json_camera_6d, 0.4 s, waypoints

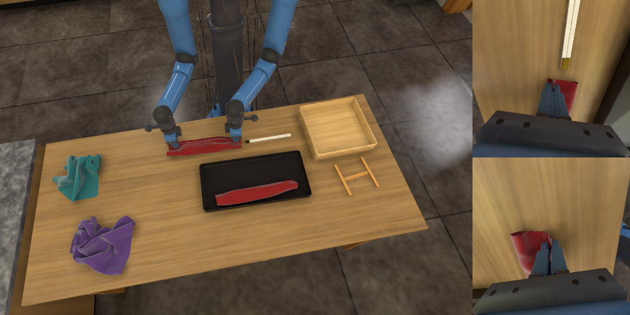R -285 -64 1270, 3 47 88, -19 -86 47, 8. L -2 -88 1274, 2 47 88, 7 88 -47, 3. Base. Camera 1121, -2 -44 -90
{"right": {"position": [-0.285, -0.064, 1.270], "rotation": [-0.982, 0.180, -0.060, -0.187, -0.864, 0.467], "gripper": 0.008}, "left": {"position": [-0.002, -0.088, 1.274], "rotation": [0.997, -0.069, 0.014, 0.068, 0.881, -0.468], "gripper": 0.003}, "base": [0.000, 0.000, 0.000]}

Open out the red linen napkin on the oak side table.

{"right": {"position": [-0.286, -0.072, 1.252], "rotation": [-0.982, 0.179, -0.060, -0.186, -0.851, 0.491], "gripper": 0.000}, "left": {"position": [-0.002, -0.101, 1.260], "rotation": [0.994, -0.110, 0.028, 0.110, 0.863, -0.493], "gripper": 0.004}, "base": [0.000, 0.000, 0.000]}
